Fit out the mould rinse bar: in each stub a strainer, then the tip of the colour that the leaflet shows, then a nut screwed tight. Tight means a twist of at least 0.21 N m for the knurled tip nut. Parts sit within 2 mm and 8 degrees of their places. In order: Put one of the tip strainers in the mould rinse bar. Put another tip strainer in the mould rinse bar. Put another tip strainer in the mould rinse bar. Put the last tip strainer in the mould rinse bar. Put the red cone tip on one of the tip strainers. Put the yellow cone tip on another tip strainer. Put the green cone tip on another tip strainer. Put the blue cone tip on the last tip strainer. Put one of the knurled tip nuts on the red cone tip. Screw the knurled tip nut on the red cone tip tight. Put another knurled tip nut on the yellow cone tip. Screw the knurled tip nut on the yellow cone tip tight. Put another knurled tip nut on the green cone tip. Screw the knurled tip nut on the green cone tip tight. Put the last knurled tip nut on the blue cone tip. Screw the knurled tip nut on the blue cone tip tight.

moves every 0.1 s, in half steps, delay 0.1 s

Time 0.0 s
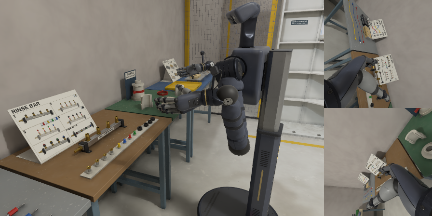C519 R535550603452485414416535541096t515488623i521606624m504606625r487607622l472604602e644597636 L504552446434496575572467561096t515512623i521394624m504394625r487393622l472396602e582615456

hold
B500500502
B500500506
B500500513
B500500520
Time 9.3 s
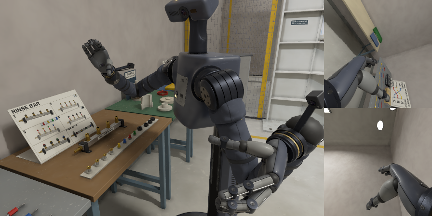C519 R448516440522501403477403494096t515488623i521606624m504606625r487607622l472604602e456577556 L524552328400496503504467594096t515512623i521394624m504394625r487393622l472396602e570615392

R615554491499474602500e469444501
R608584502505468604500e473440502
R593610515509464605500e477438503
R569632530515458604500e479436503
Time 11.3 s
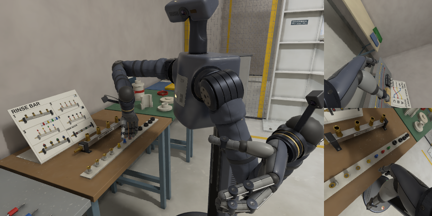C519 R449612477491592463497537593096t515488623i521606624m504606625r487607622l472604602e437540543 L524552328400496503504467594096t515512623i521394624m504394625r487393622l472396602e570615391

R451496516519464533500
R457492511518468529500
R463490508517470526500
R468490507515474524500
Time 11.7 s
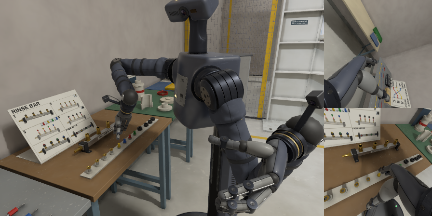C519 R439611480478593472465519592096t515488623i521606624m504606625r487607622l472604602e436537540 L524552328400496503504467594096t515512623i521394624m504394625r487393622l472396602e570615392

R472488504514480522500
R477488503512484517500
R483490502509486514500
R487494501506490510500
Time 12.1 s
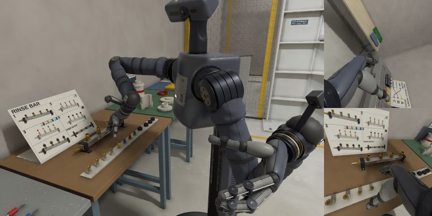C519 R432609481469592477450505586096t515488623i521606624m504606625r487607622l472604602e435534537 L524552328400496503504467594096t515512623i521394624m504394625r487393622l472396602e570615392

R491496502505494507500
R496496501503496503500
hold
R500500500500500500500
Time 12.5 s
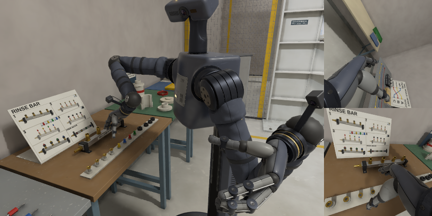C519 R431608482466592478446500584096t515488623i521606624m504606625r487607622l472604602e435533537 L524552328400496503504467594096t515512623i521394624m504394625r487393622l472396602e570615392

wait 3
Ri499500500m500487500r500495501
Ri496500500m500461491r500472499l501485506
Ri495500500m501444468r501440477l505454502
Ri496500500m502456454r502443452l507438477
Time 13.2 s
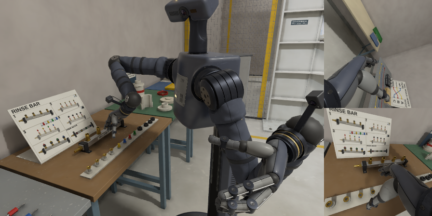C519 R431608482466591478446500584094t515488623i519606624m504588624r487596623l472600604e435533537 L524552328400496503504467594096t515512623i521394624m504394625r487393622l472396602e570615392

Rm502480462r505470449l506455454
Rl504484459
Rm500499494r500500490l501500482
Rl500502495
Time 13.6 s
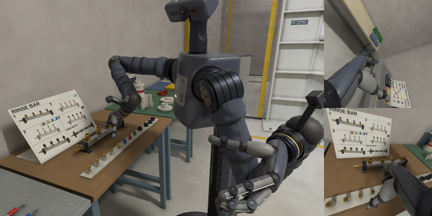C519 R431608482466591478446500584072t515488623i516605624m506544576r490540569l478538566e435533537 L524552328400496503504467594096t515512623i521394624m504394625r487393622l472396602e570615392

R500502500t500506501i500489501r500500499l501501497
R500504500t500512501i500483501
R500510500500498500500t500513501i500485501
R500514500500496500500t500513500i500487500
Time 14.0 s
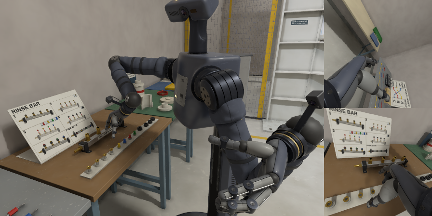C519 R431608482466591478446500584059t515494624i516594625m506544575r490540566l479539560e435533537 L525552328400496503504467594096t515512623i521394624m504394625r487393622l472396602e570615392

R502518502500496500500t500513500i500487500
R500522502500496500500t500513500i500494500
R500528502500496500500t500510500i500495500
R500532502500494500500i500493500m500500499r500500499
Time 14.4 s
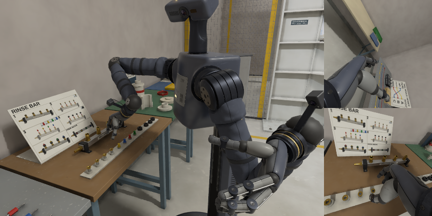C519 R431612482467591477443500582035t515511624i516579625m506544575r490540566l479539560e435535537 L525552328400496503504467594096t515512623i521394624m504394625r487393622l472396602e570615392

R500534502500492500500t500499500i500499500r500500499
R500534502500492500500t500504500i500495500
R500532502500494500500t500502500i499502500m500500501r500500501
R500530502500494500500
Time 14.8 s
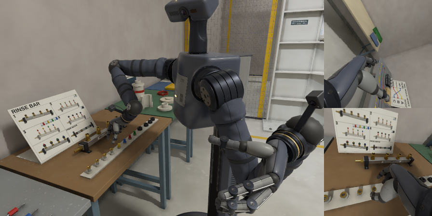C519 R431619482468591476439500579028t515516624i516575625m506544574r490540566l479539559e435539536 L524552328400496503504467594096t515512623i521394624m504394625r487393622l472396602e570615392

R500526502
R500522502500496500500
R500518502
R500512502500498500500
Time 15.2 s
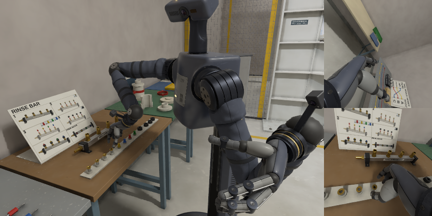C519 R431625482469591475437500577027t515518624i515576625m506543575r490540566l479539559e435542536 L524552328400496503504467594096t515512623i521394624m504394625r487393622l472396602e570615392

R500506502
R500504500
hold
hold
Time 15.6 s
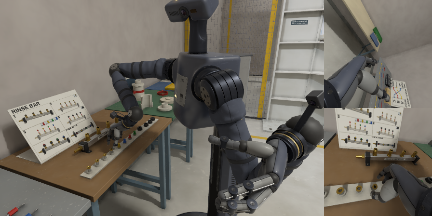C519 R430627483469591474436500577027t515518624i515576625m506543575r490540566l479539559e435543536 L524552328400496503504467594096t515512623i521394624m504394625r487393622l472396602e570615392

hold
hold
R500512500t500505500i500495500
R500524500
R500530500t500505500i500495500
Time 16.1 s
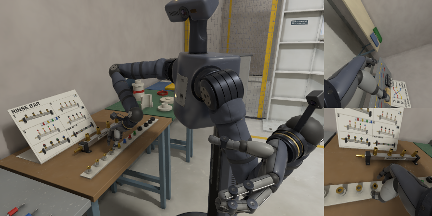C519 R431629483469592474436500577024t515520624i515574625m506543575r490540566l479539559e435544536 L525552328400496503504467594096t515512623i521394624m504394625r487393622l472396602e570615392

R500528500t500504500i500495500
R502520500t500504500i500495500
R500512500t500504500i500495500
Rt500504500i500495500
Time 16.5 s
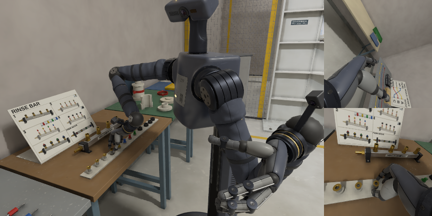C519 R431634483469591474436500577016t516525625i515568626m506543575r490540566l479539559e435548534 L524552328400496503504467594096t515512623i521394624m504394625r487393622l472396602e570615392

Rt500505500i500495500
Rt499505500i500494500
Rt499504500i500494500
Rt500505500i501494500
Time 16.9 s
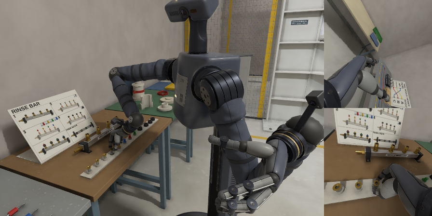C519 R431634483469591474436500577007t515531625i515562626m506543575r490540566l479539559e435548534 L524552328400496503504467594096t515512623i521394624m504394625r487393622l472396602e570615392

Rt500505500i501494500
Rt500501500i500496500
R500498500t500504498i500494498m500500499r500500499
R500486500t501509497i501490496m500500497r500500497l500500498
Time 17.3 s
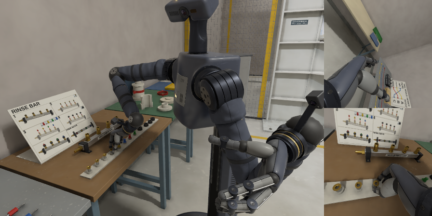C519 R431634483469591474436500577003t515532625i516558627m506543575r490540566l479539559e435548534 L525552328400496503504467594096t515512623i521394624m504394625r487393622l472396602e570615392

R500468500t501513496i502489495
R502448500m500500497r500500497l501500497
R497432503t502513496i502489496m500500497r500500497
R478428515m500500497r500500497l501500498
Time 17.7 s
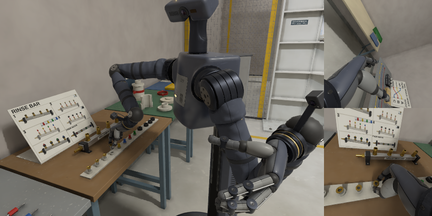C519 R431626483469591474436500577002t515533624i516557625m506544571r490540563l479539557e435544536 L524552328400496503504467594096t515512623i521394624m504394625r487393622l472396602e570615392

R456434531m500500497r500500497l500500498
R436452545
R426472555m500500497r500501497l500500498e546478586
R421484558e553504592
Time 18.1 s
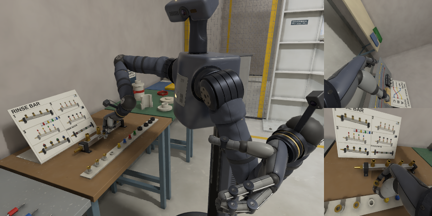C519 R420614490469591474436500577002t515534624i516557625m506544568r490540560l479540554e440533548 L525552328400496503505467594096t515512623i521394624m504394625r487393622l472396602e570615392

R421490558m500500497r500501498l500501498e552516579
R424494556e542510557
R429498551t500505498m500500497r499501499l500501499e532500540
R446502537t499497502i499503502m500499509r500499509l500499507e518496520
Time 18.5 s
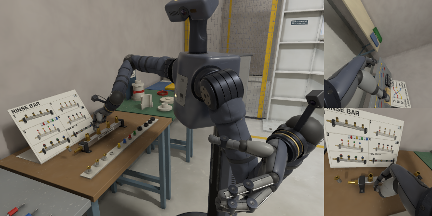C519 R404612502469592474436500577000t516540622i517551623m506544565r490541557l479541552e450534564 L525552328400496503505467594096t515512623i521394624m504394625r487393622l472396602e570615392

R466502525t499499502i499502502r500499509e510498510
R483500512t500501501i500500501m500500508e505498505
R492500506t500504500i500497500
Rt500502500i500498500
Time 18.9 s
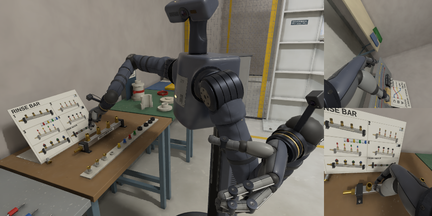C519 R397612507469591474436500577000t515539624i516553625m506543574r490540566l478539559e453534567 L524552328400496503504467594096t515512623i521394624m504394625r487393622l472396602e570616391

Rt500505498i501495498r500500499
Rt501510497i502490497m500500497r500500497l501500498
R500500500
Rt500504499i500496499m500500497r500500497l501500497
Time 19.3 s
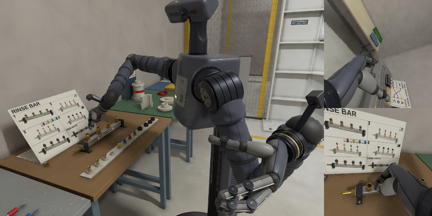C519 R397612507469591474436500577000t515541624i517552626m506543572r490540564l479539558e453534567 L524552328400496503504467594096t515512623i521394624m504394625r487393622l472396602e570616391

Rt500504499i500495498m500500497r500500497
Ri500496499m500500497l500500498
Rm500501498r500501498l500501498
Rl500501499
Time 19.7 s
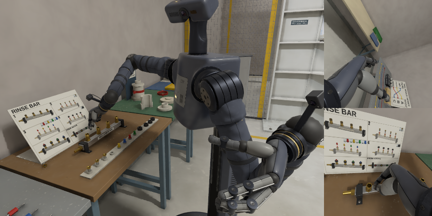C519 R397612507469591474436500577000t515540624i517552626m506543568r490540561l479540555e453534567 L524552328400496503504467594096t515512623i521394624m504394625r487393622l472396602e570616391

hold
hold
R494496492503494497500t501503499i501496499
R487492485505488495500t500497499i500503500m500499502r499500502l500500501
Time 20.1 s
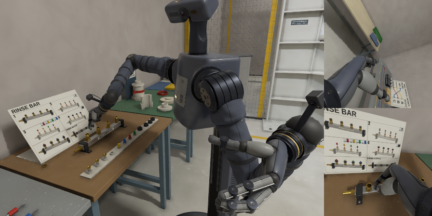C519 R397612507469592474436500577000t515540624i517552626m506544568r491541560l479540555e453534567 L525552328400496503504467594096t515512623i521394624m504394625r487393622l472396602e570616391

R477488474510482492500t500487500i499514501m500499504l500500502
R473488467513476489500t500482500i498521501m500500505r500500502
R470490462517472488500i499518499m500500504r500500502l500500502
R471494465519470490500i499509499r500500502
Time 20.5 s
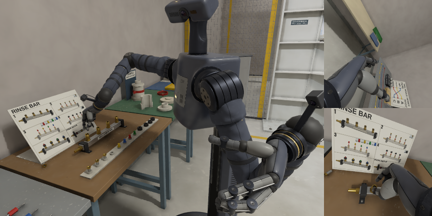C519 R392610501479595478425499566014t515526624i515567627m506544573r490540562l479540556e450531563 L524552328400496503504467594096t515512623i521394624m504394625r487393622l472396602e570616391

R473498467521470490500r500500502l500500502e478502470
R475498468521470490500r500500502
R475500466520470492500r500500502l500499501
R473498465520470492500
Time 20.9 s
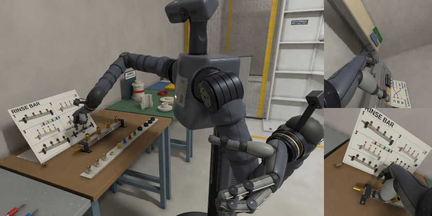C519 R387610494490599489412496547021t515521624i515572626m506543574r490540565l478540559e445530556 L524552328400496503504467594096t515512623i521394624m504394625r487393622l472396602e571616391

R473500465520470492500t500501500
R473500465520470492500l501499501
R475502468520472492500
R475504468520472492500
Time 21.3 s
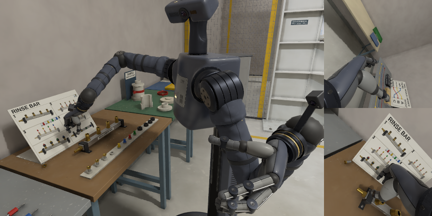C519 R382610487497600503404496526021t515522624i515572626m506543574r490540566l479539560e440528547 L524552328400496503504467594096t515512623i521394624m504394625r487393622l472396602e571616391

R475504466520470492500
R475506466520470494500
R477506466521470499500
R477508466521470505500
